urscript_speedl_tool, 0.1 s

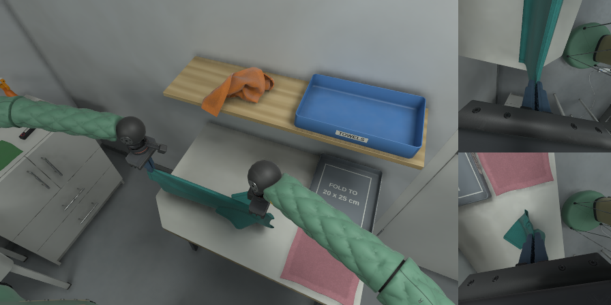R 50 825 388, 0 100 0, -43 0 -90, 3. L -346 825 574, 0 100 1, -43 0 -90, 3. Base. Camera 1072, -5 79 61, 100 7 0

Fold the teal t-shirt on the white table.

speedl(in_tool([0.008, 0.068, -0.116, 0.00, 0.00, 0.00]), a=5) # right
rq_move(254) # right
speedl(in_tool([-0.001, 0.076, -0.116, 0.00, 0.00, 0.00]), a=5) # left
rq_move(254) # left
set_base([0.000, 0.000, 0.00])
